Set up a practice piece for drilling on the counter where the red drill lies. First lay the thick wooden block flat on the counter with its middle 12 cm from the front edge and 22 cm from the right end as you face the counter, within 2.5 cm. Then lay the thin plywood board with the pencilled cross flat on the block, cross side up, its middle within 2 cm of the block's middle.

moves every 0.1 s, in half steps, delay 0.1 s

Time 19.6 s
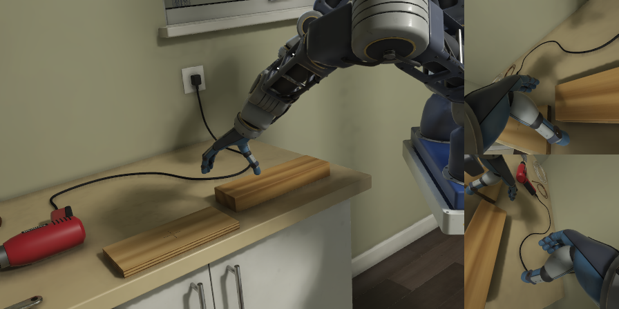C519 R519571533496599509400496499060t513503605i518575606m503575605r490577602e608472525 L491596490499600508594504465081t513519599i518403599m503403601r489402597e554516412

R470522440507466507500 L441500446498466491500e486508512
R471524436504466509500 L440500448498466491500e483512513
R471524438501468508500 L440502448498464491500e481516515
R469524435499466508500 L440500448497464493500e479518516
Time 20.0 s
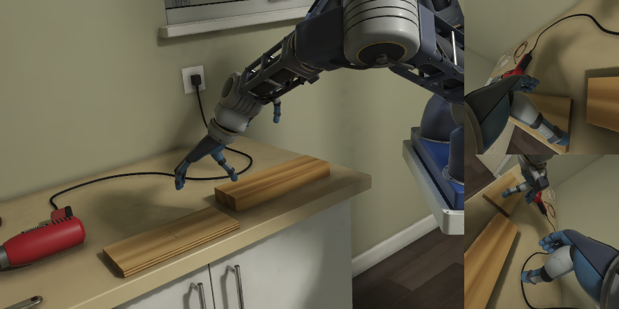C519 R512576519487598513404491474060t513503605i518575606m503575605r490577602e600475526 L477596478505600507600496491081t513519599i518403599m503403601r489402597e551518414

R468524439495466507500 L438500448497464493500
R471524438493466505500 L439502446498464491500
R468524439491468504500 L441500446498466491500
R468524439489468504500 L440500448498466491500
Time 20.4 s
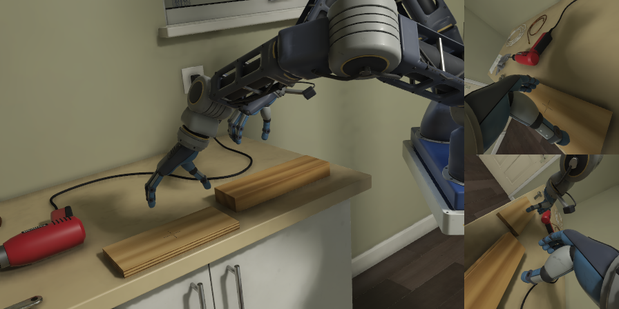C519 R504582505480598506415486450060t513503605i518575606m503575605r490577602e588481535 L463597466509599507597489520081t513519599i518403599m503403601r489402597e546522418

R470524442489468502500 L440502448497464493500
R470522442489468502500 L440504448497464493500
R470522442488466500500 L442510451499468494500
R470524444488466500500 L449518456499474494500
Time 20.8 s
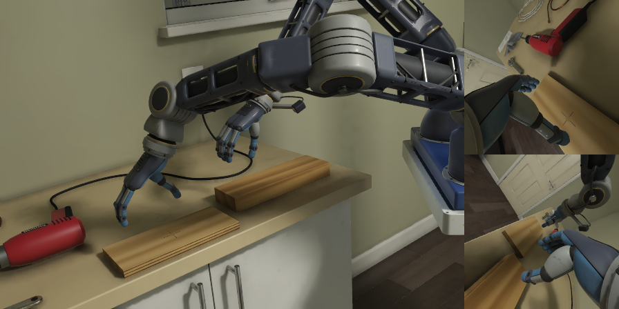C519 R496588491478597494430480432060t513503605i518575606m503575605r490577602e574494547 L449598454514599509588484545081t513519599i518403599m503403601r489402597e539530426

R470526444488468500500 L465524467498484498500
R470528444490468498500 L481524480
R471532450492470499500 L494516491
R476536455492474497500
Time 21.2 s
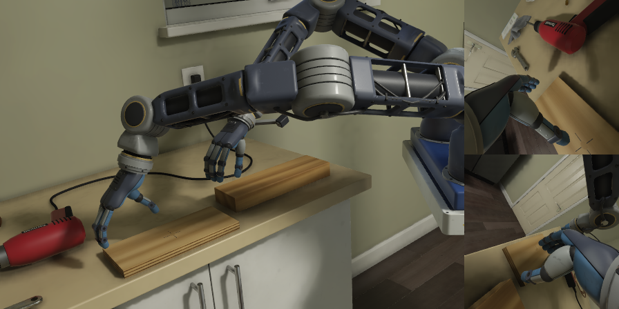C519 R489594477483597481449474418060t513503605i518575606m503575605r490577602e559518561 L441603447515598511581481556081t513519599i518403599m503403601r489402597e534540433

R485536469494484497500
R495530485498494498500
R499516492
L502496500
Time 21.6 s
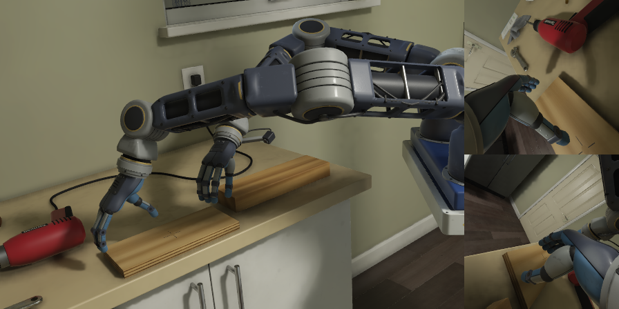C519 R485602471488596475459472413060t513503605i518575606m503575605r490577602e551537562 L440604447515598511581482556081t513519599i518403599m503403601r489402597e534541433

hold
hold
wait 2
R504498501
R504496501
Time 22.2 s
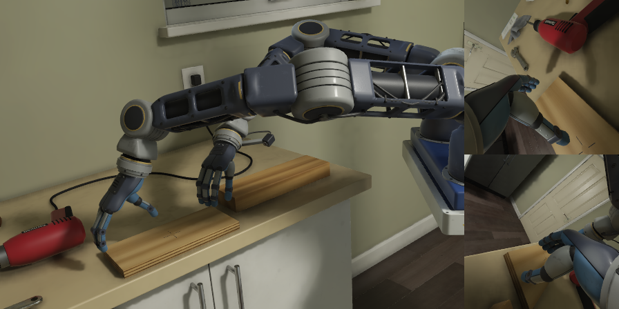C519 R485603470488596475459472413060t513503605i518575606m503575605r490577602e551537561 L440604447515598511581482556081t513519599i518403599m503403601r489402597e534540433

R504496501
hold
hold
R502514500 L502514500
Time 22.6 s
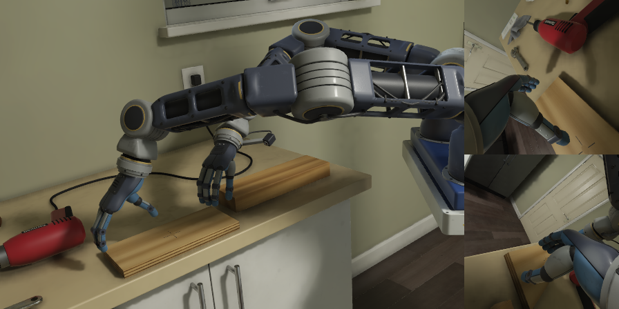C519 R485602470488596475459472413060t513503605i518575606m503575605r490577602e551537561 L440604447515598511581482556081t513519599i518403599m503403601r489402597e534540433

R502530500 L502530500
R502538500 L502540500
R502538500 L504538501
R495530495 L509528506
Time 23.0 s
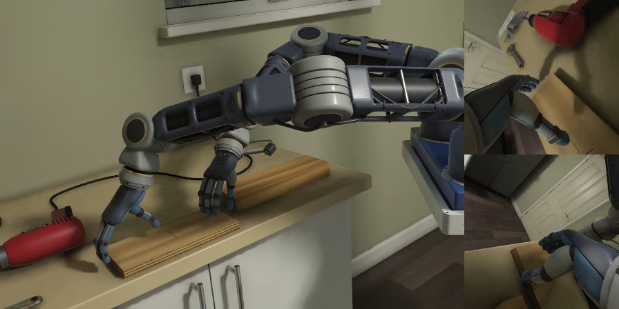C519 R485609470488596475459472413060t513503605i518575606m503575605r490577602e550540561 L440611447515598511581482556081t513519599i518403599m503403601r489402597e533544433

R488516490 L517516509
R488506488 L519504510
R490498490 L517498509
R493496495 L511498508500500498500
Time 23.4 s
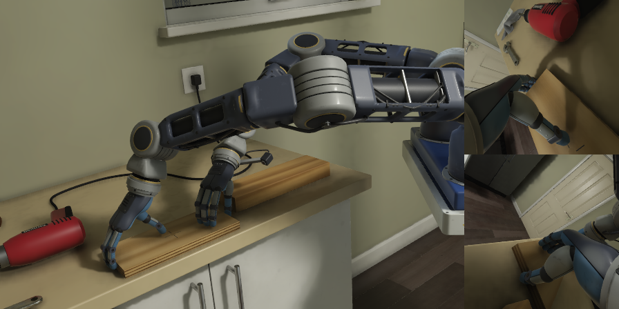C519 R483613468488596475459473413064t514499604i518575606m503575605r490577602e548545559 L443614448515598510581482556081t513519599i518400598m503400600r489401597e534543431

Rt497506500 Li500504502m500503501
Rt495509501 Li500505503r500502501
Rt495510501 Lm500504501
R500494498t494511500 L505496505i500506503m500505501r500503502
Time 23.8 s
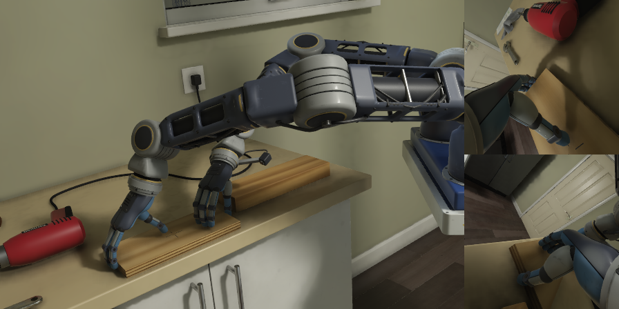C519 R482613468488596476459473413066t516497604i518575606m503575605r490577602e548545558 L443614449515598510581482556081t513519599i518399598m503400600r489400597e534543431

R500486498t493513500 L505488505i500507504m500505502
R498474498t493514500 L505476507i500507504m500506502r501503502
R496458497498500502500t492514500 L505462507i500508504r501504501
R498448498t492514500 L505452507
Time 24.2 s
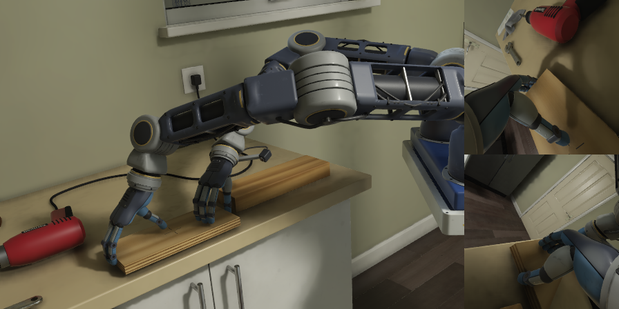C519 R482610468489596476459473413065t516498604i518575606m503575605r490577602e548543558 L443611448515598510581482556081t513519599i518399598m503400600r490400597e534542431

R498442498t491515500 L507446507i499510504m500507502r500504501
R499444496t491516500 L507448507
R497462495t491517500 L506468509i499510503
Rt490519499 Lm500507502
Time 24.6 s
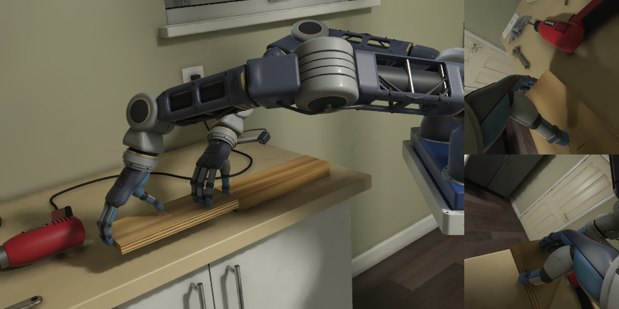C519 R483600468489596475458473413065t515498604i518575606m503575605r490577602e550537559 L443601448515598510581482556081t513519599i518401599m504401600r490402597e535537431

R496492497 L506498509
Rt490521499 Li499510504r500504502
R500492500t490521499 L508498512
R512492512t490522499 L522498524m499508502
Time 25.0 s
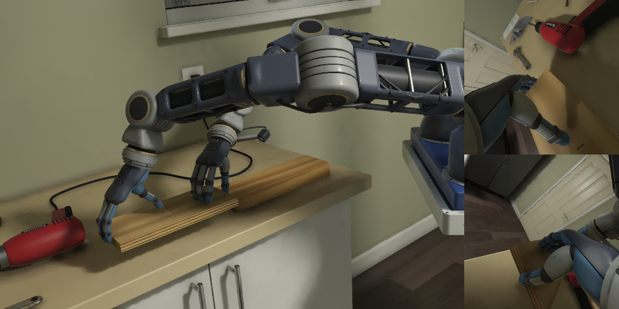C519 R483599468489596475458473413064t514499604i518575606m503575605r490577602e550536559 L443600448515598510581482556081t513519599i518401598m504401600r489402597e535536431

R528492527t491522498 L539498542i499511504e510480490
R543492542t491523498 L555498557
R555494555t491524498 L567498569
R564492563t491524498 L575498579i500512505m500509502
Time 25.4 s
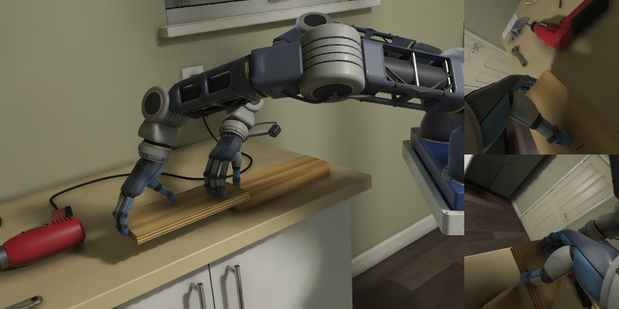C519 R491599476489596475458473413063t513500604i518575606m503575605r490577602e555533565 L451600456515598510581482556081t513519599i517402599m503401600r489402598e537532429

R567492567 L580498584502502498500
R569492569500500502500t491524498 L582498584
R569494568 L582498584500502498500
R569494568t491525498 L582498584i500512505r501504501e506472523
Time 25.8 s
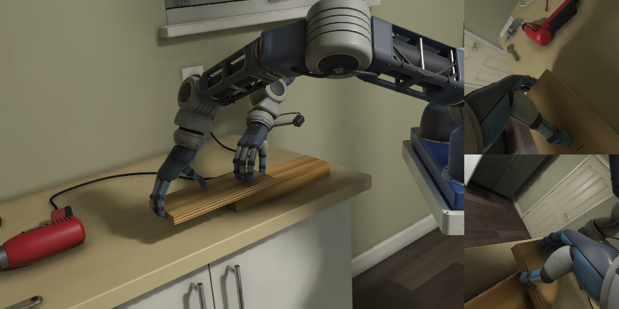C519 R507599492489596476457473414062t513501604i518575606m503575605r490577602e568527580 L467600472515598510581482556081t513519599i518402599m503402600r489402598e541522430

R569494568t491525497 L582498586i500513505e506476523
R569492568t491525497 L582498584502502498500m501509502
R569494568497500504500t491526497 L582498584
R567494567 L584498585
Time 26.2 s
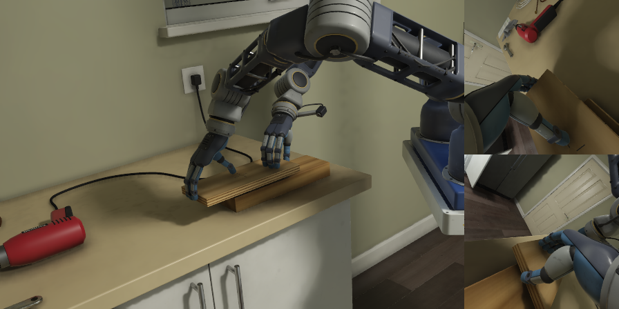C519 R523599508489596476457473414061t513502604i518575606m503575605r490577602e585526594 L482600488515598510581482556081t513519599i518402599m504402601r490402597e543516435

R565496565500500502500 L583500582500504498500m500509502
R555502555 L572506572i499513504e495494540
R543508542t491525497e565538534 L560512560i499514504r500503502e492504533
R526514527e538538523 L543518542
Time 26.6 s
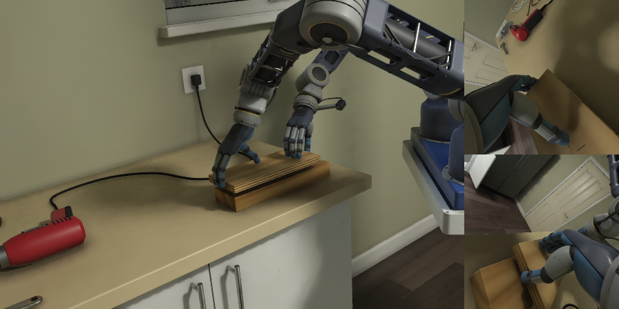C519 R537600522488596476456473414061t513502604i518575606m503575605r490577602e605529605 L496601502515598509582482555081t513519599i518402599m504402601r490402597e543513444

R510516510 L528520527
R500510500t491526497 L519514516m499509502
Li499513505r500503501
hold
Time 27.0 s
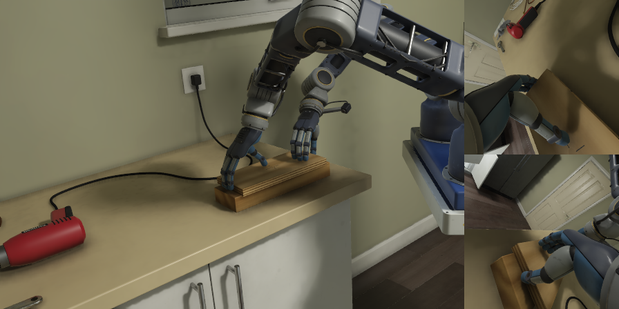C519 R540603525489596476456473414061t513502604i518575606m503575605r490577602e611533608 L500605505515598509582482555081t513519599i518403599m504402601r490402598e541514447

Li499514505
R496496497 L510498510
R504494503 L501496504
R513492508t490520499i500506500m500506500r500505500 L492494497
R518480511t491514500i500508500m500508500r500507500 L487482492m500508502r500502500
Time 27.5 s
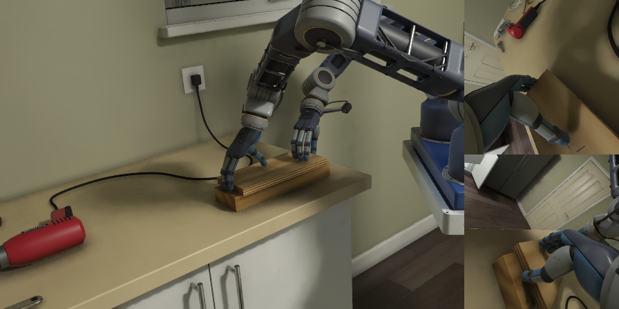C519 R541603526488596476456473414057t511506605i518575606m503575605r490577602e613534609 L499604505515598509582482554081t513519599i518404600m503403601r490403598e541514447

R522466512t494506501 L484466489r500499499
R519446508t497500501m500503500 L485444491i500505502m500502500r500497499
R511428504t506484501 L491428494i500496499m500494499e521472488
R509426504t509481500 L495424495i501489497m500492498
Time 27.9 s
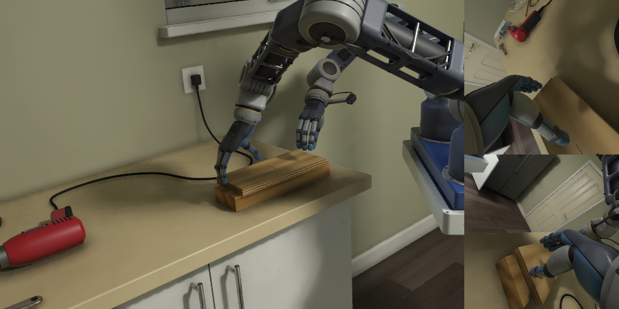C519 R545596528487596475457472414054t503517605i518583606m503583605r490583602e621532610 L495598503516598510582481554081t513519599i517415604m503411603r490404598e543511445

R508432503t509483499 L497430493i501490496
R506442503 L497440495i500493497m500496499
R506454501 L498454498i500497498
R504474499 L500474498
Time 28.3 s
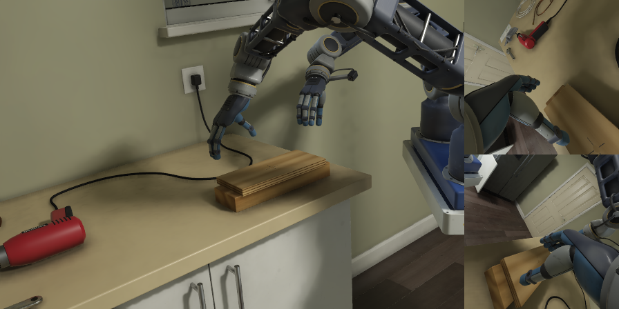C519 R546581529487596475457472414073t512498605i518584606m503583605r490583602e627527608 L494583502516598510582481554081t513519599i518404600m503403601r490402598e548505443

hold
R502498500
hold
hold
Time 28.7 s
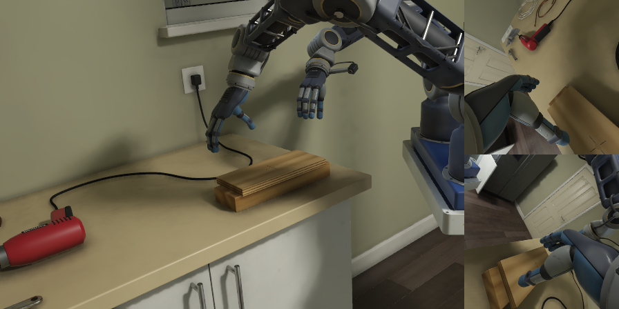C519 R547578529488596475457472414075t513496605i518584606m503583605r490583602e628526608 L494580502516598510582481554081t513519599i518403599m503402601r490402598e549504443

hold
hold
hold
hold
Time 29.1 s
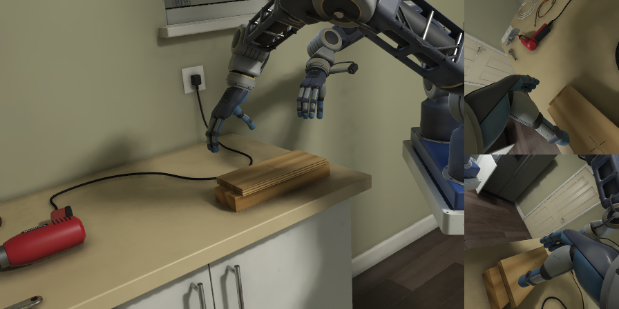C519 R547578529488596475457472414075t513496605i518584606m503583605r490583602e628526608 L494580502516598510582481554081t513519599i518403599m503402601r490402598e549504443

hold
hold
hold
hold
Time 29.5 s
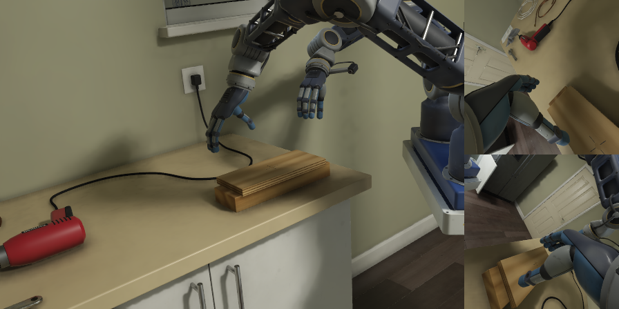C519 R547578529488596475457472414075t513496605i518584606m503583605r490583602e628526608 L494580502516598510582481554081t513519599i518403599m503402601r490402598e549504443

done
